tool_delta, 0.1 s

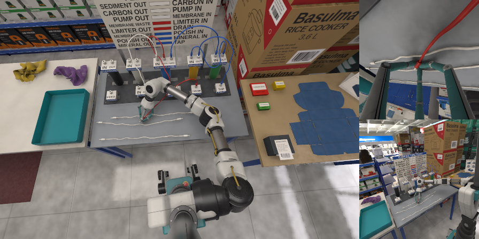R -258 968 367, -37 85 -36, 69 0 -72, 6, tips 0 -14 199, 3 5 196, -6 6 197. Base. Camera 1739, 0 93 36, 100 0 0

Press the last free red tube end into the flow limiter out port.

R502500502500483500499t500520493i497486497m510483492 B500500500
